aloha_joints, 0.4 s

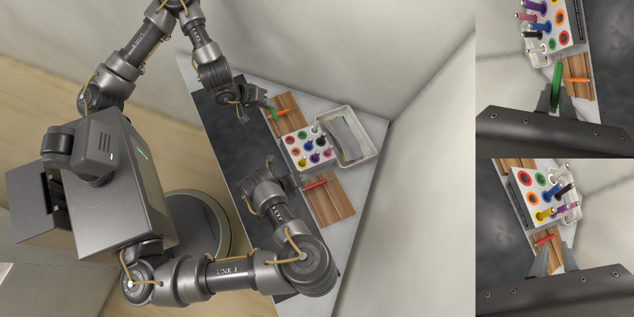R joints 111 21 -114 129 -69 -40 109, 553 -130 981, 70 13 -70, 71 -11 69, 25. L joints 115 26 -114 127 -63 -35 66, 567 146 1004, 69 -15 -71, -58 46 -67, 16. Torso joints 692. Base. Camera 308 -351 1969, 8 35 -93, 93 -37 -6
[2.005, 0.456, -1.996, 2.219, -1.100, -0.604, 1.151, 0.14, 1.943, 0.368, -1.991, 2.250, -1.206, -0.694, 1.910, 0.23, 0.692, 0.000, 0.000, 0.000]

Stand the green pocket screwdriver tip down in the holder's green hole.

[2.017, 0.417, -1.998, 2.196, -1.060, -0.584, 0.849, 0.09, 1.945, 0.341, -2.018, 2.241, -1.228, -0.695, 2.248, 0.23, 0.692, 0.000, 0.000, 0.000]
